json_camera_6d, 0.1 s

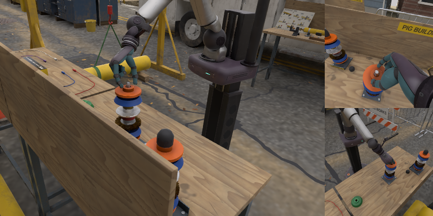R -128 -92 922, 25 96 10, -77 26 -58, 29, tips 17 16 124, 18 74 126, 6 45 63, -10 43 56, -22 42 51. Base. Camera 653, 6 -87 -48
{"arm": {"position": [-0.128, -0.092, 0.922], "rotation": [0.583, -0.063, -0.810, -0.773, 0.262, -0.577], "gripper": 0.029, "thumb": [0.017, 0.016, 0.124], "index": [0.018, 0.074, 0.126], "middle": [0.006, 0.045, 0.063], "ring": [-0.010, 0.043, 0.056], "little": [-0.022, 0.042, 0.051]}, "base": [0.000, 0.000, 0.000]}

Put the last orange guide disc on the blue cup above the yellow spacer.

{"arm": {"position": [-0.109, -0.082, 0.879], "rotation": [0.676, 0.011, -0.737, -0.705, 0.303, -0.642], "gripper": 0.050, "thumb": [0.016, 0.002, 0.124], "index": [0.017, 0.090, 0.125], "middle": [0.006, 0.043, 0.071], "ring": [-0.010, 0.041, 0.061], "little": [-0.022, 0.040, 0.055]}, "base": [0.000, 0.000, 0.000]}
